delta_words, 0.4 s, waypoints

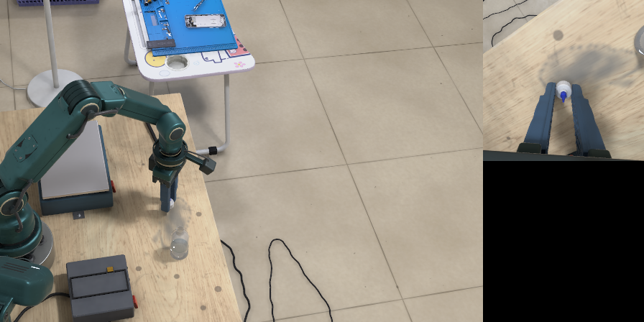R -37 1361 1062, 0 100 0, -39 0 -92, 20. Camera 1383, 7 75 66, 100 -9 0

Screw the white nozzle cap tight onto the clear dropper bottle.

R right 5 up 77 near 20 ccw 8 close 20
